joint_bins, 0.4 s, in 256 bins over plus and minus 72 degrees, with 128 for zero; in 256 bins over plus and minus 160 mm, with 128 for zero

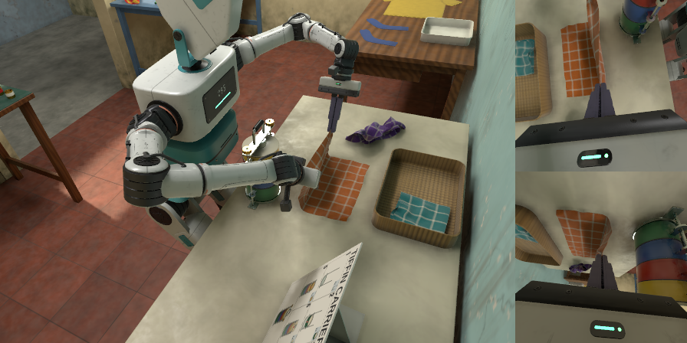R joints 117 51 -125 108 -36 42 118, 445 -81 127, 2 70 -71, -100 3 0, 2. L joints 103 56 -96 102 115 -77 -47, 455 179 134, -1 -40 -92, -100 3 0, 2. Torso joints 286. Base. Camera 661 -837 855, -33 67 -66, 92 39 -6

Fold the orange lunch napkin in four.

119 123 131 116 131 129 121 1 125 121 124 115 128 131 120 0 128 128 128 128
